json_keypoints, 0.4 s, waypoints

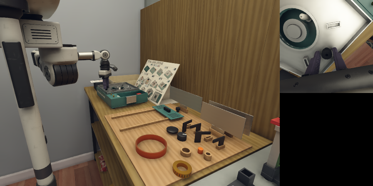R 562 318 943, 0 -1 -100, -73 -68 0, 32. Base. Camera 139 -685 1217, 56 78 -29, 81 -58 1
{"arm": {"points": [561.4, 318.5, 1063.4, 580.4, 335.5, 943.3, 542.7, 300.3, 943.5]}, "base": [0.0, 0.0, 0.000]}

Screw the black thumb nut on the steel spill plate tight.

{"arm": {"points": [561.3, 318.8, 1063.4, 559.2, 343.5, 943.2, 564.3, 292.2, 943.6]}, "base": [-0.2, 0.2, 0.000]}
